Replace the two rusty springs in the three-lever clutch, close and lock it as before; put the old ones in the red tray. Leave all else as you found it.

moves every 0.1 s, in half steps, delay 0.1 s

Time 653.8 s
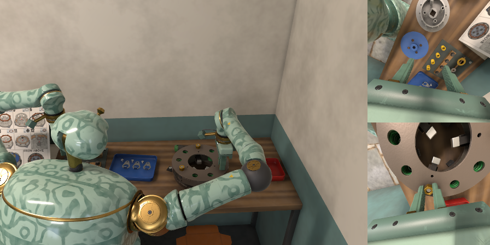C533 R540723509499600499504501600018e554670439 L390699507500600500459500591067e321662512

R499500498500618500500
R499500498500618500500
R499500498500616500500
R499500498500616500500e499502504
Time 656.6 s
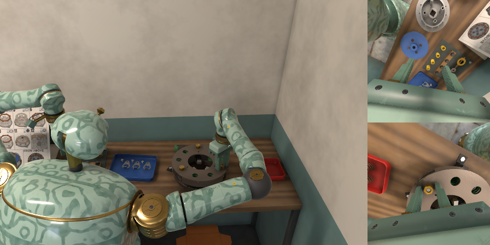C533 R540724510499600499432499427030e555678440 L390699507500600500459500591067e321662512

R500498500500376500500
R500498500502376499500
R499500498500376500500
R499498498500376500500
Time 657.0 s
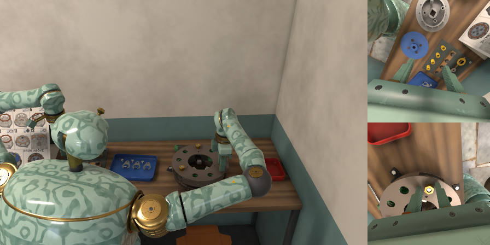C533 R540723510499600499515499401030e555676440 L390699507500600500459500591067e321663512

R499498498500376500500e499486496
R499498498503376501500
R500498500502376499500
R502502499500376500500
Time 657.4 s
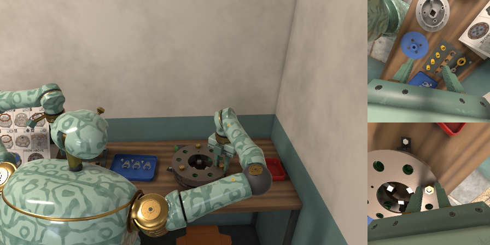C533 R540723509499600499587500450030e555673439 L391699507500600500459500591067e321662512

R500500500500376500500
R499498498500376500500
R499498498500376500500
R499498498500376500500e496486499
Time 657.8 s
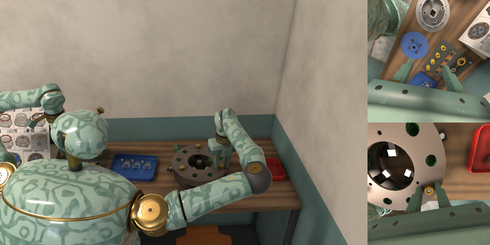C533 R540724509499600499593501536030e554672439 L390699507500600500459500591067e321662512

R500498500500376500500
R499498498500376500500
R500498500501376502500
R499500498501376502500
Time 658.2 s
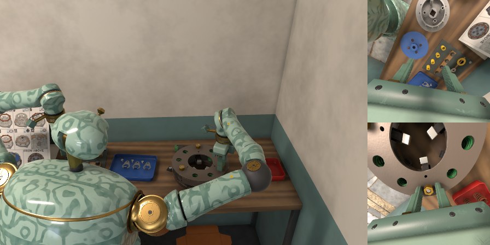C533 R540723509499600499519501598030e554669439 L390699507500600500459500591067e321663512

R500498500502376499500
R499498498502384499500
R499498498500426500500e496488501
R499500498500470500500
